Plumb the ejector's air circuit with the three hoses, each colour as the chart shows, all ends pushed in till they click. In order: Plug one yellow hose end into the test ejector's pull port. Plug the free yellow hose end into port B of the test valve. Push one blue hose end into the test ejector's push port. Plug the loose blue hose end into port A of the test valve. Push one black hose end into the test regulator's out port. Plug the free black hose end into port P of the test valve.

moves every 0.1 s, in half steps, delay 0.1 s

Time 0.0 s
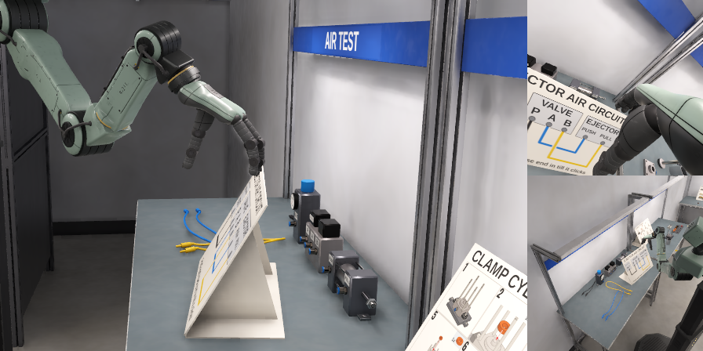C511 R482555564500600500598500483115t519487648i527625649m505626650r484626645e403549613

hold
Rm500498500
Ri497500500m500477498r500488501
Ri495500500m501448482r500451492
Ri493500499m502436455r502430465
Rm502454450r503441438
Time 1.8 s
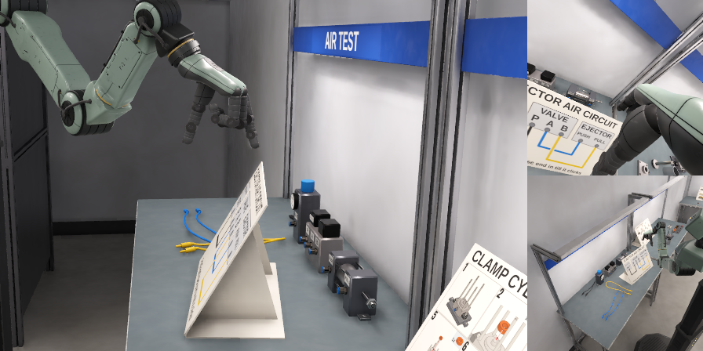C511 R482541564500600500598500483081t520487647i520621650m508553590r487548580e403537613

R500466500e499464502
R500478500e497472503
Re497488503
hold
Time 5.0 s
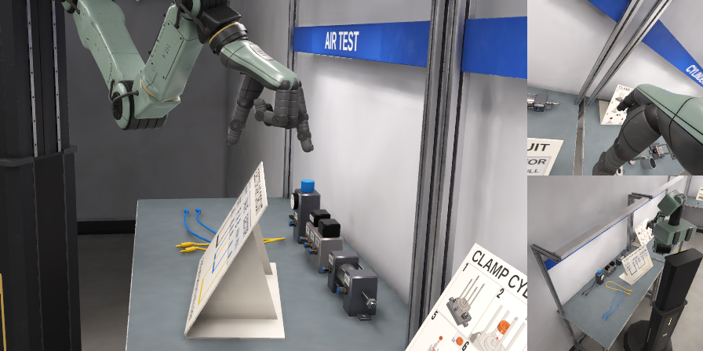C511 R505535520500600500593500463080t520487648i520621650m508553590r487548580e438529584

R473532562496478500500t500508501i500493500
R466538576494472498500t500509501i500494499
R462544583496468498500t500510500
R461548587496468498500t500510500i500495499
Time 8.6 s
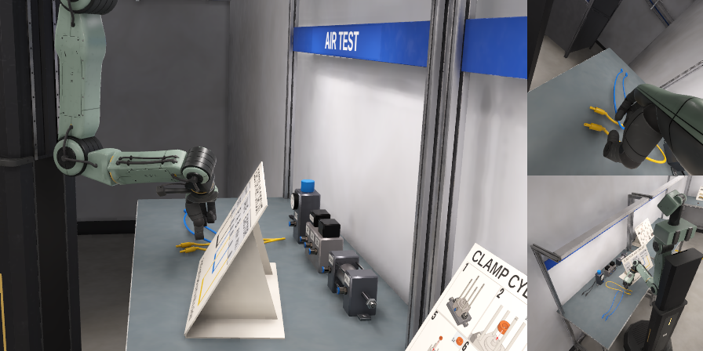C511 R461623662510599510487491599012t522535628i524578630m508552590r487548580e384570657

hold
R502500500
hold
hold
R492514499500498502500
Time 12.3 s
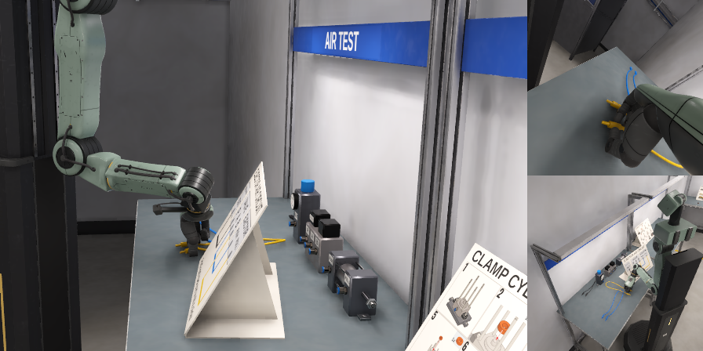C511 R457635661506599510484491598000t523541628i525568630m508552588r487549579e384570657

R500480500t502521489i503480488m500500496r500500497
R500466500m500500496r500500497
R500456500500498500500m500500496r500500497
R500456500t503521489m500500496r500501497
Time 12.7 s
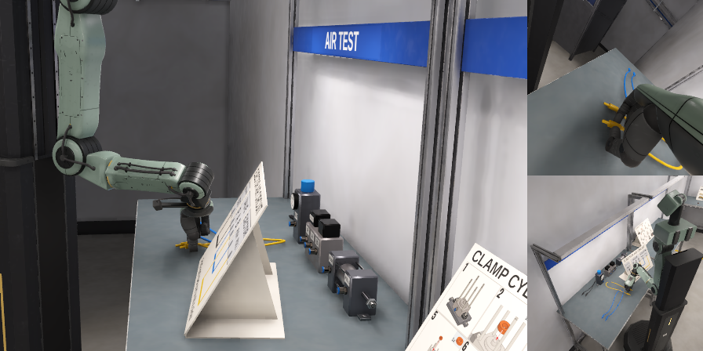C511 R457631661506599510484491598000t522542627i525567629m508552583r487549574e383570658

R500462500
R500476500m500500497r500501497
R500490500m500501497r500501497
hold
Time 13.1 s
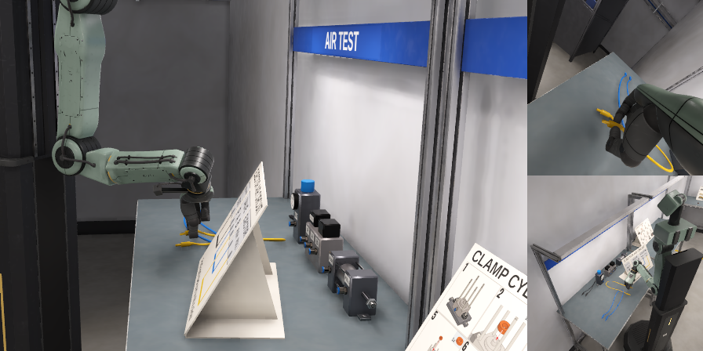C511 R457623661507599510484491598000t522542627i525567630m508553579r487550571e383570658

hold
Rm500501499r500502499
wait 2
R512494501498508498500
R526486504494516496500
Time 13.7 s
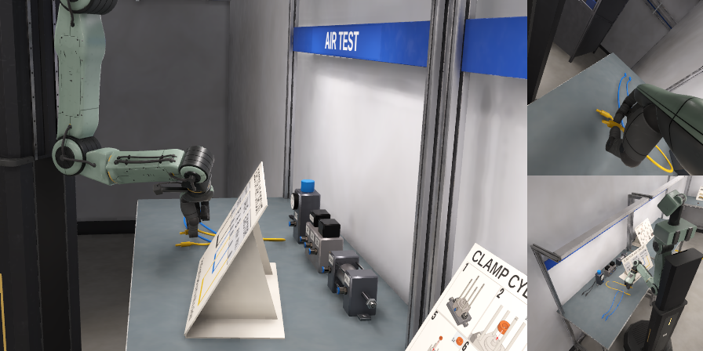C511 R457623661506599510484491598000t522542627i525567630m508554576r486552568e383570657

R538478505492524493500
R546474505490528493500
R552472506488532493500
R556472506488534493500
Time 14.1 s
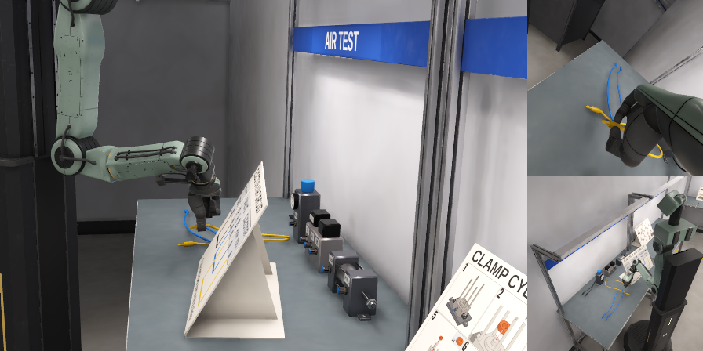C511 R465618662511599503500497600000t522542627i525567630m508554576r486552568e383570657

R556474504488534493500
R558474502488534493500
R560474503488534495500
R558476502486534497500
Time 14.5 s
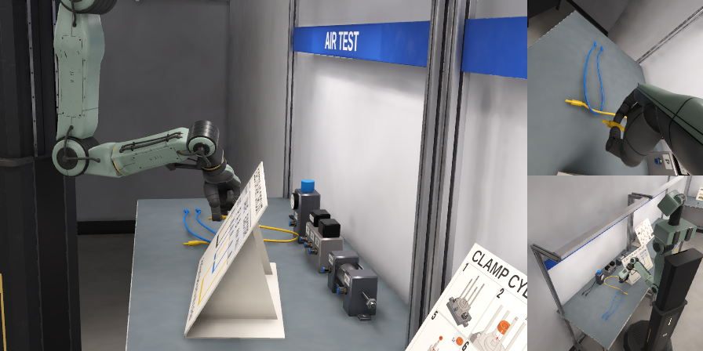C511 R477612662514599490526506596000t522542627i525567630m508554576r486552568e384570655

R558478500486534497500
R558478496488534497500
R557480492488532499500
R557482490488532501500
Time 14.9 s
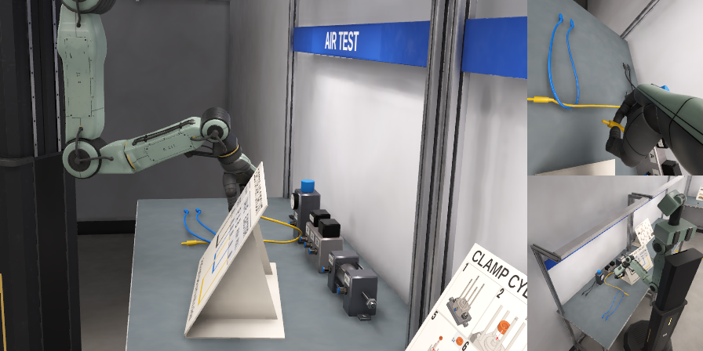C511 R490607661510597477550515585000t522542627i525567630m508554576r486552568e391570653

R555482488488534501500
R555482484490534501500
R552486478490534503500
R550488472492536503500
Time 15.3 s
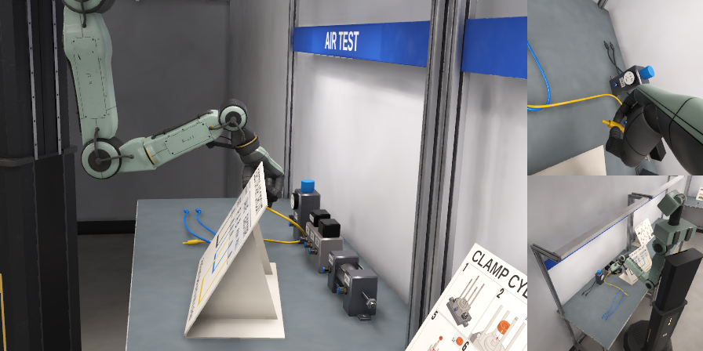C511 R502603658501594467570523567000t522542627i525567630m508554576r486552568e403570653

R547488463494536504500
R545490457494534504500
R540492451494534504500
R536492445496536504500
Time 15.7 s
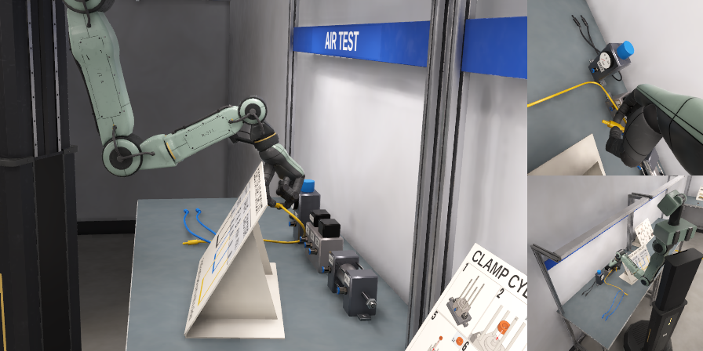C511 R512601650487592463585529545000t522542627i525567630m508554576r486552568e416568653

R533494438498536504500
R529496434498534504500
R527500434498536504500
R525500432500536504500
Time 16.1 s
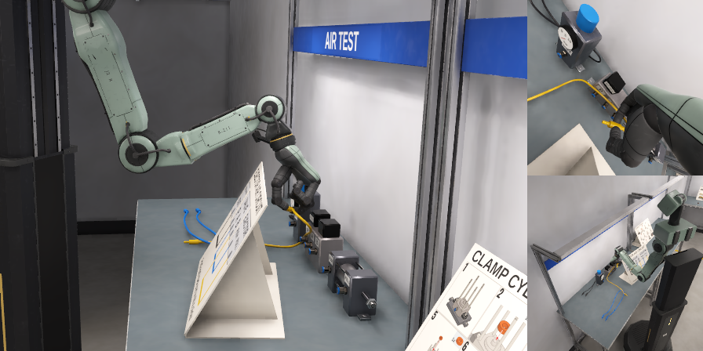C511 R519600637474591467592533520000t522542627i525567630m508554576r486552568e427565651

R525502430500536502500
R523504430500536502500
R521506429500536502500
R519506431502534502500
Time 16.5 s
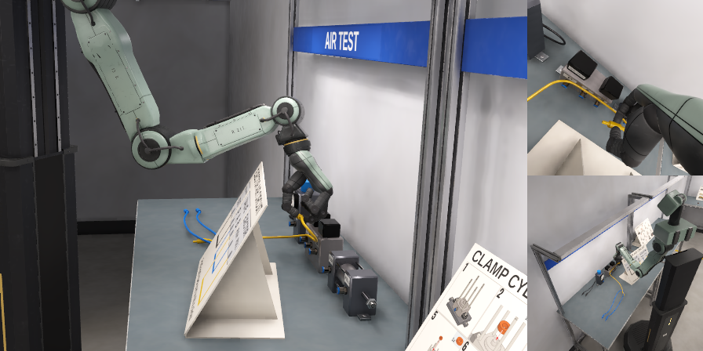C511 R524600622463590477593536493000t522542627i525567630m508554576r486552568e436561646

R517508431502534500500
R515510433502536500500
R511512435502536500500t505521488i504481488
R511512437502536500500
